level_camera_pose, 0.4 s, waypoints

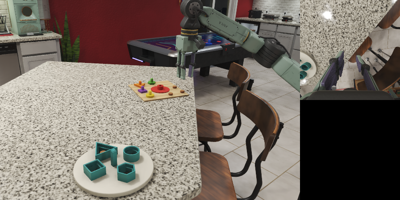R 151 294 994, 0 100 0, 88 0 48, 34. Base. Camera 514, 1 38 92, 100 -2 0
R538574499500600500588500548034 B500500500

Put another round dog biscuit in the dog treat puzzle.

B503494486
